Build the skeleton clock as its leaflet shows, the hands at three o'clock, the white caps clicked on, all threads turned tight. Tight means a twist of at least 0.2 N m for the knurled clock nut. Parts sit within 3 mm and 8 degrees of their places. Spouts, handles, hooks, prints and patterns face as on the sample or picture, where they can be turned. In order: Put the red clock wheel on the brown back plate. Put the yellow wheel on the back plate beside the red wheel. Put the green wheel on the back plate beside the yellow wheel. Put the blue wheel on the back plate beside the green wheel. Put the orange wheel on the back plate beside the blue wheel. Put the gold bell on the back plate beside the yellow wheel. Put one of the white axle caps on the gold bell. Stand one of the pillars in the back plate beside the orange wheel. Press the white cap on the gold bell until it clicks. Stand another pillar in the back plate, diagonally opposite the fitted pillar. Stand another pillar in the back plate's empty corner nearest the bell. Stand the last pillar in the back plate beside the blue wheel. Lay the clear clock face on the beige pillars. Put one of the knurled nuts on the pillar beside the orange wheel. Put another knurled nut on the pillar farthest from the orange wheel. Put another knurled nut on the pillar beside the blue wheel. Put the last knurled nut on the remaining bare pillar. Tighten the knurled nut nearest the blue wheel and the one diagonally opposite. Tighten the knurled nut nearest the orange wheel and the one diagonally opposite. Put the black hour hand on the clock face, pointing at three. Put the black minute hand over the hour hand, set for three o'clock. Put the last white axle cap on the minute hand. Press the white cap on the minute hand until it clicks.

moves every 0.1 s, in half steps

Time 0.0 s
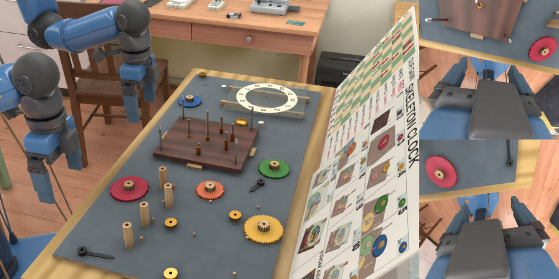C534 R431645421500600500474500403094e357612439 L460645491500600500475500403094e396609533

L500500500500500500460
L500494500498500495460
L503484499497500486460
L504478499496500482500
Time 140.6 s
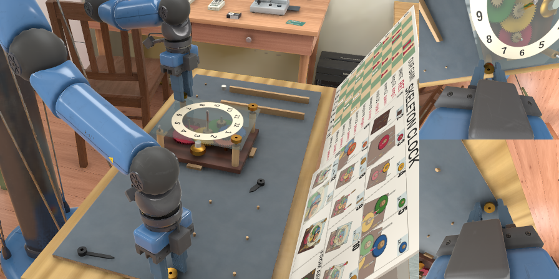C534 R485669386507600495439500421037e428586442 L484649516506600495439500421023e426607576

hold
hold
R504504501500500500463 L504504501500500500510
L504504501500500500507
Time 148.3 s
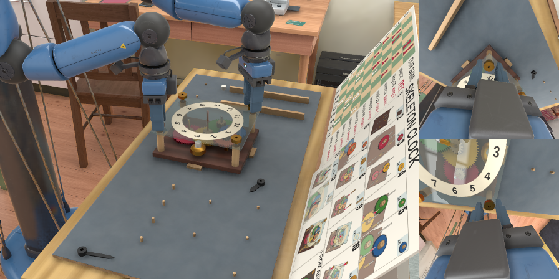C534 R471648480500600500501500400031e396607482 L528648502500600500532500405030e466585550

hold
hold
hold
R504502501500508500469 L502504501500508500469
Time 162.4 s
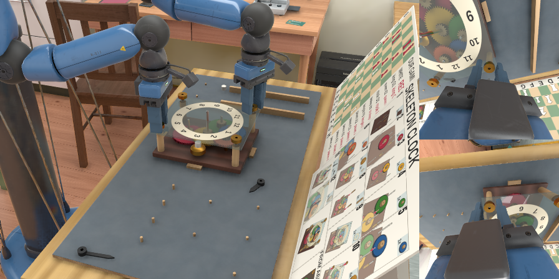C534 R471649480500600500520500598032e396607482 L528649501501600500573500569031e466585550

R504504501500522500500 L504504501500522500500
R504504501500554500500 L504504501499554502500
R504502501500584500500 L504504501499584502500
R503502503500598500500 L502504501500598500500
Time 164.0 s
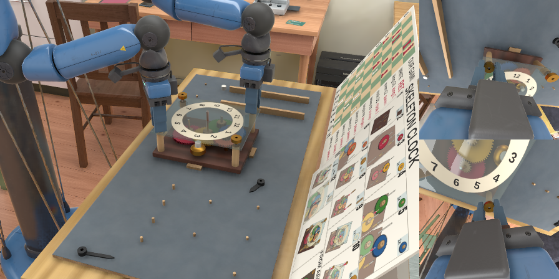C534 R471649480500600500520500402023e396607482 L528649502500600500460500408022e466585550

R504504501500600500500 L502504501500600500500
R504504501500600500500 L502504501500602500500
R504502501500600500500 L502504501500602500500
R504502501500602500500 L502504501500600500500
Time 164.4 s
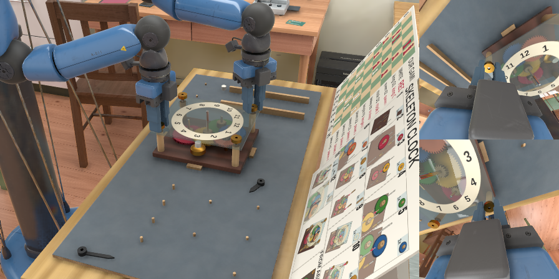C534 R471649480500600500446500416023e396607482 L528649502500600500407500462022e466585550

R504504501500602500500 L502504501500600500500
R504502501500600500500 L502504501500602500500
R504502501500602500500 L502504501500602500500
R504502501500602500500 L502504501500600500500
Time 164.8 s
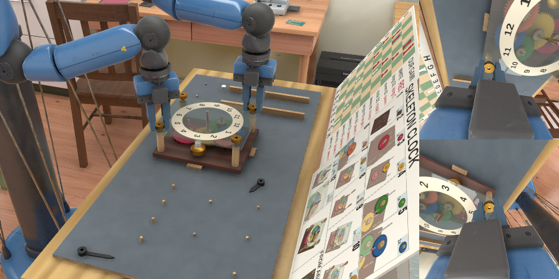C534 R471649480500600500402500478023e396607482 L528649502500600500408500538022e466584550

R504504501500600500500 L502504501500602500500
R504504501500600500500 L502504501500602500500
R504504501500602500500 L502504501500600500500
R504504501500602500500 L502504501500600500500
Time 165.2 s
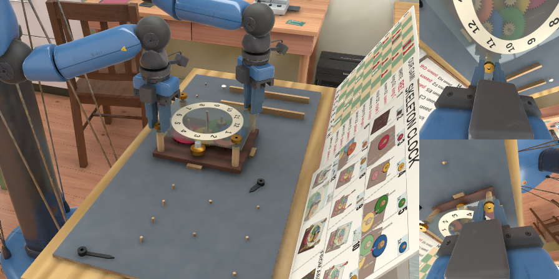C534 R471649480500600500415500553023e396607482 L528650502500600500461500592022e466584550

R504502501500600500500 L502504501500602500500
R504504501500600500500 L502504501500602500500
R504504501500594500500 L502504501500594500500
R504502501500558500500 L502504501500558500500
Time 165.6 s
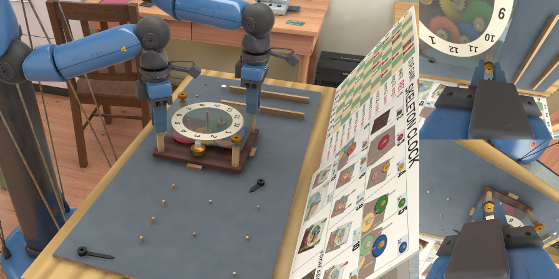C534 R471649480500600500475500597023e396607482 L528650502500600500535500594022e466584550

R504502501500520500500
hold
L502504501500500500500
R504502501500498500510 L502504501500498500510
R504502501500492500509 L502504501500492500509
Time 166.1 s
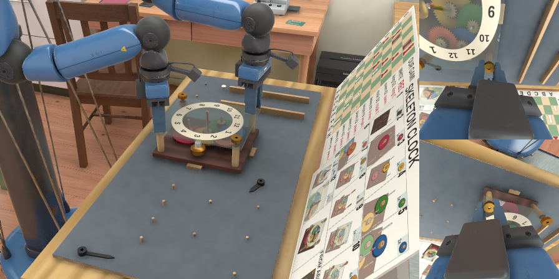C534 R471649480500600500483500599023e396607482 L528650502500600500543500590022e466584550

R504502501500480500500 L502504501500480500500
R504502501501448498500 L502504501500446500500
R501504503500414500500 L504504501500414500500
R501504503500402500500 L504504501500402500500
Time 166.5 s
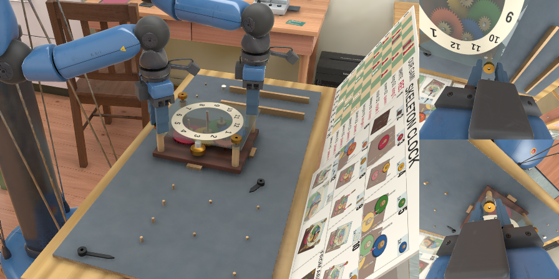C534 R471649480500600500446500584032e396607482 L528650502500600500505500600031e466585550

R504504501500400500500 L504504501500400500500
R502504501500398500500 L504504501500398500500
R502504501500398500500 L504504501500398500500
R504504501500400500500 L504504501500400500500
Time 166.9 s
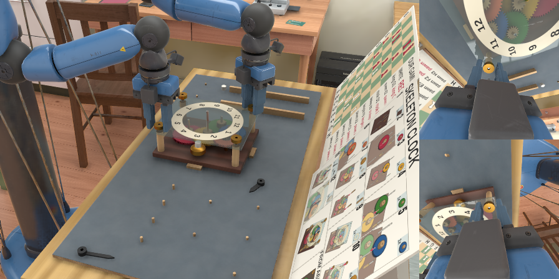C534 R471650480500600501403500522032e395607482 L528650502500600500433500574031e466585550

R504502501500400500500 L503504499500400500500
R504502501500398500500 L503504499500398500500
R504504501500398500500 L504504501499398502500
R503504503498400499500 L504504501499400502500
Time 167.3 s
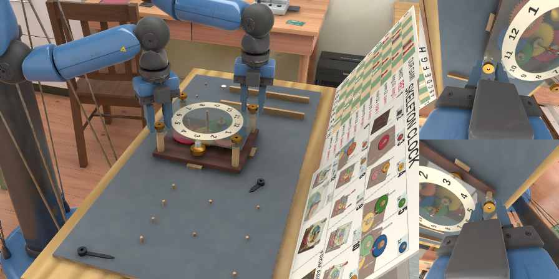C534 R471650480500600501415500447032e396607482 L528650502500600500400500506031e466584550

R501502503498400499500 L504502501500400500500
R502502501499400502500 L504502501500400500500
R504504501499400502500 L504504501500400500500
R504504501500400500500 L504504501500400500500
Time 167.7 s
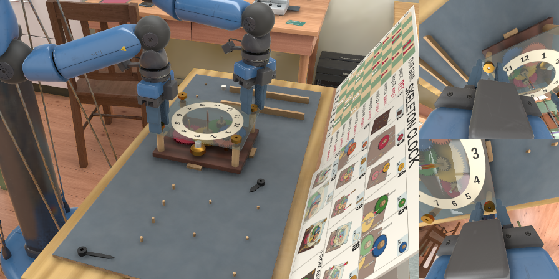C534 R471649480500600500476500403032e396607482 L528649502500600500425500434031e466584550

R504502501500398500500 L502504501500398500500
R504502501500398500500 L502504501500398500500
R504504501500400500500 L504504501500400500500
R502504501500400500500 L504504499500400500500
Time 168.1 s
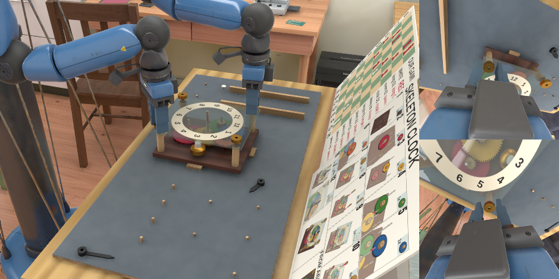C534 R472649480500600500551500414032e396607482 L528649502500600500492500400031e466585550

R502504501500398500500 L504504499500398500500
R504502501498398499500 L504504501500398500500
R504502501498400499500 L504504501498400499500
R503504503500400500500 L502504501498400499500
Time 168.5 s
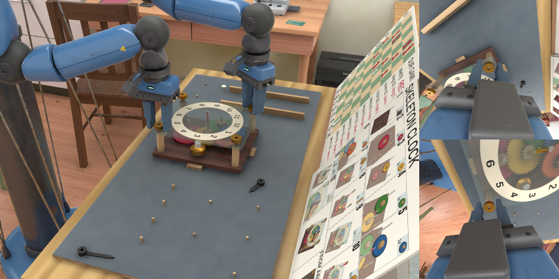C534 R471649480500600500597499475032e395607482 L528649502500600500565500424031e466585550

R503504503500400500500 L502504501499400502500
R502502501500400500500 L504504501499400502500
R502502501500398500500 L504504501500398500500
R504504501500398500500 L504504501500398500500
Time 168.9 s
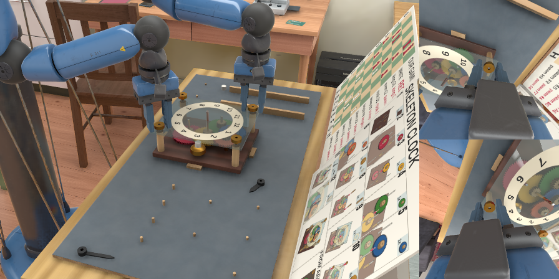C534 R471649480500600500587499550032e395607482 L528650502500600500600500491031e466585550

R504504501500400500500 L504504501500400500500
R504502501500400500500 L504504501500400500500
R504502501498406499500 L502504501500406500500
R504504501498442499500 L502504501500442500500
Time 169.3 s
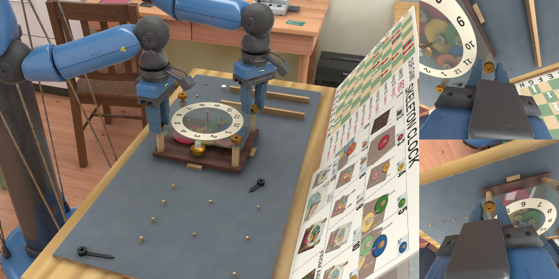C534 R472649480500600500529500596032e395607482 L528650502500600500578500562031e466585550

R504504501500480500500
L504504499500498500500
hold
R501502503500502500468 L504504501500502500468
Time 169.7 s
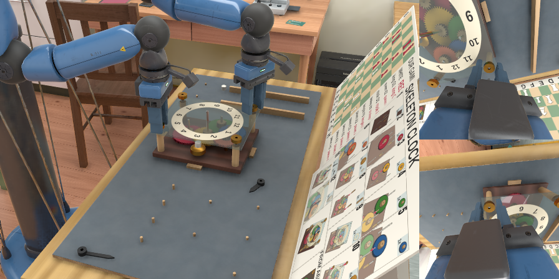C534 R472649480501600500520500598032e395607482 L528650501501600500573500568031e466585550

R501502503500508500500 L504504501500508500500
R504504501499522502500 L504504501499520502500
R504504501499554502500 L504504501499556502500
R504504501500584500500 L502504501500590500500
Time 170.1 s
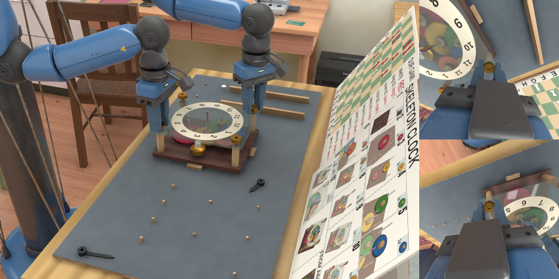C534 R471649480500600500549500587024e396607482 L528650502500600500591500542024e466584550

R504504501500598500500 L502504501500604500500
R504504501500602500500 L502504501500608500500
R503504503500600500500 L502504501500608500500
R503504503500600500500 L502504501500610500500
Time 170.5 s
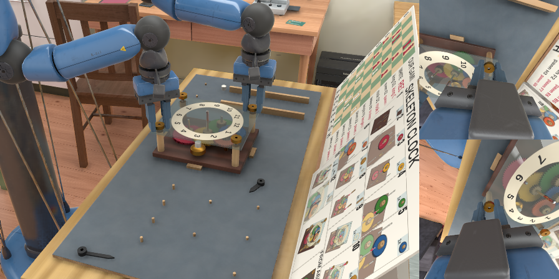C534 R471649480500600500596500529024e395607482 L528650502500600500593500462024e466585550

R504504501500602500500 L502504501500610500500
R504504501500602500500 L502504501500608500500
R504504501500600500500 L502504501500608500500
R504504501500600500500 L502504501500608500500
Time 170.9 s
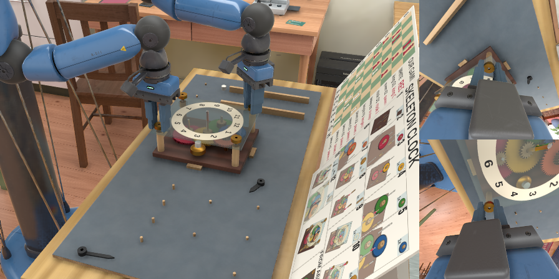C534 R471650480500600500588500453023e396607482 L528650502500600500534500406024e466585550

R504504501500602500500 L502504501500608500500
R504504501500602500500 L502504501502608501500
R504504501500600500500 L502504501501608503500
R504504501500600500500 L502504501501608503500
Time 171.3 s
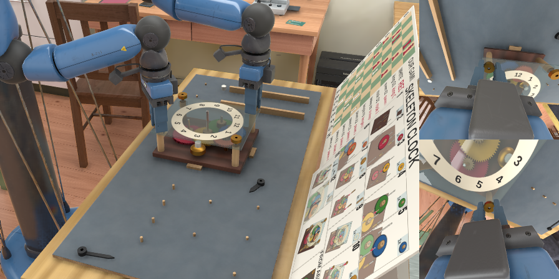C534 R471650480500600500530500405023e396607482 L528650502500600500453500412024e466584550

R504504501500600500500 L502504501500608500500
R504504501500602500500 L502504501500608500500
R504504501500602500500 L502504501500608500500
R504504501500600500500 L502504501500608500500
